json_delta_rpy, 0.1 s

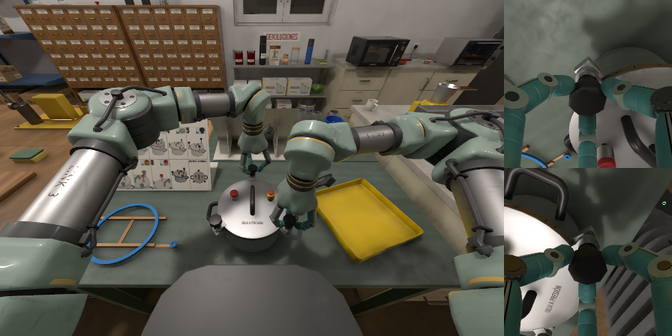R 349 -102 169, 0 0 -100, -99 11 0, 30, tips 0 -23 147, 20 12 146, -21 11 146. L 554 -3 170, 0 0 -100, -19 -98 0, 30, tips 0 22 146, 21 -10 146, -19 -12 146. Base. Head 0 42. Camera 111 -1 576, 74 0 -68, 0 -100 0

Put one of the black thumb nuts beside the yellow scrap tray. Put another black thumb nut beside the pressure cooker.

{"right": {"rotation": {"roll": 0.0, "pitch": 0.1, "yaw": 11.8}, "grip": 0.11, "thumb": {"thumb_x": 0.0, "thumb_y": 0.5, "thumb_z": -1.1}, "index": {"index_x": -0.9, "index_y": -1.3, "index_z": 0.0}, "middle": {"middle_x": 1.2, "middle_y": -1.1, "middle_z": -0.1}}, "left": {"rotation": {"roll": 0.0, "pitch": 0.1, "yaw": 11.9}, "grip": 0.10}}
